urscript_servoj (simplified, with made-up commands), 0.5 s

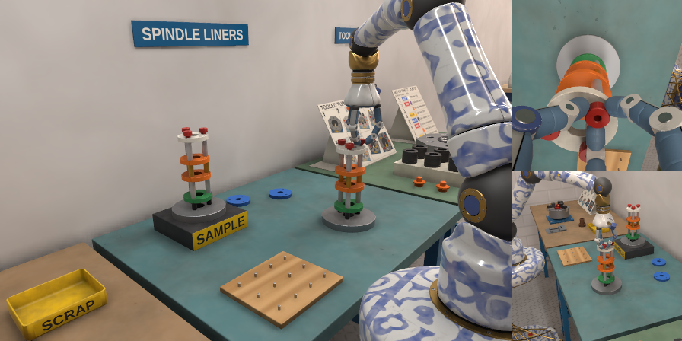R joints 30 29 -11 76 5 75 163, 470 -314 1059, -1 -1 -100, -91 41 0, 17, tips 0 -16 146, 15 9 147, -15 7 146. Torso joints 520. Base. Camera -55 589 1289, 69 -66 -29, -70 -71 -4
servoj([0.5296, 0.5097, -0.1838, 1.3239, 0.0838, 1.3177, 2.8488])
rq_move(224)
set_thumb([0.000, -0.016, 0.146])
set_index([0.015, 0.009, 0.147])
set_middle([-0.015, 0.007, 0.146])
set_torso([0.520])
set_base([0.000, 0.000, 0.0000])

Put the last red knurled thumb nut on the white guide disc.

servoj([0.6790, 0.5023, 0.0406, 1.3242, -0.0254, 1.3161, 1.8710])
rq_move(208)
set_thumb([0.000, -0.020, 0.147])
set_index([0.019, 0.011, 0.146])
set_middle([-0.017, 0.009, 0.146])
set_torso([0.519])
set_base([0.000, 0.000, 0.0001])
